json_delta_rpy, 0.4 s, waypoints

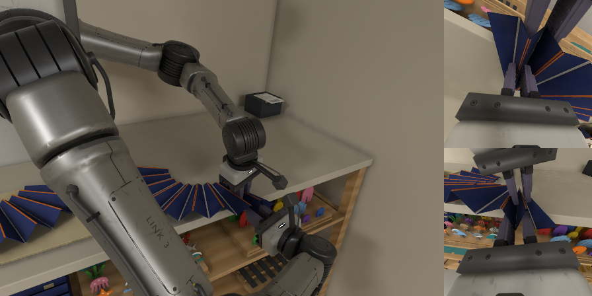R 430 -212 842, -11 99 0, 97 10 23, 17. L 427 -150 870, 18 18 -97, -96 -18 -22, 12. Base. Camera 19 -650 1315, 50 73 -46, 84 -54 7

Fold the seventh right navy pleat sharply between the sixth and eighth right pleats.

{"right": {"position": {"x": -6.8, "y": 0.1, "z": 2.8}, "rotation": {"roll": 0.9, "pitch": -8.7, "yaw": -0.6}, "grip": 0.08}, "left": {"position": {"x": -10.4, "y": 0.2, "z": 1.0}, "rotation": {"roll": 2.1, "pitch": -10.2, "yaw": -1.7}, "grip": 0.06}, "base": {"forward": 0.3, "left": 0.0, "turn_left": 0.0}}
